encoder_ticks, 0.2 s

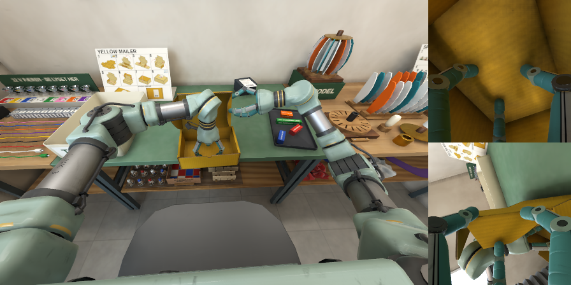R joints 53 37 -32 88 -98 78 -21, 596 -117 997, 26 90 -34, -75 -3 -66, 71, tips 0 -43 147, 37 21 146, -39 22 147. L joints 83 11 -89 87 -131 109 42, 500 -4 837, 0 0 -100, 100 3 0, 70, tips 0 43 147, 37 -22 146, -37 -22 146. Torso joints 295. Base. Camera 100 -5 1330, 67 -4 -74, -6 -100 0
2656,2466,1687,3051,931,2937,1808,71,0,-43,147,37,21,146,-39,22,147,2997,2175,1040,3034,553,3291,2527,70,0,43,147,37,-22,146,-37,-22,146,295,0,0,2048

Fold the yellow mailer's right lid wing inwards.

2676,2487,1687,2967,968,2983,1714,69,0,-43,146,37,21,146,-37,19,146,2977,2176,1034,3029,539,3274,2534,74,0,46,147,34,-19,148,-45,-20,148,295,0,0,2048
